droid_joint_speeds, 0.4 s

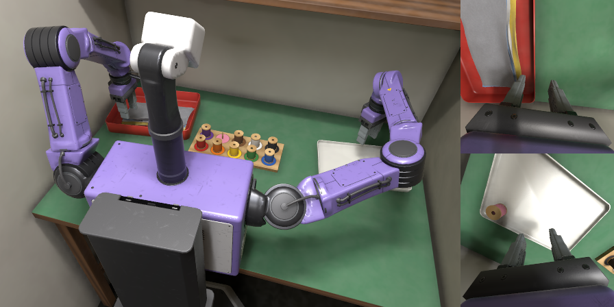R joints 126 65 49 74 72 106 105, 532 -509 903, 0 0 -100, -70 72 1, 48. L joints 162 8 -6 109 10 -62 96, 468 314 927, 0 -1 -100, -99 12 0, 48. Torso joints 635. Base. Camera -422 -210 1699, 69 12 -71, 19 -98 2

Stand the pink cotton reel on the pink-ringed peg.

[-0.43, -0.30, 0.04, -1.00, 0.29, -0.06, -0.39, 0.49, 0.00, 0.00, 0.00, 0.00, 0.00, 0.00, 0.00, 0.49, 0.000, 0.000, 0.000, 0.000]
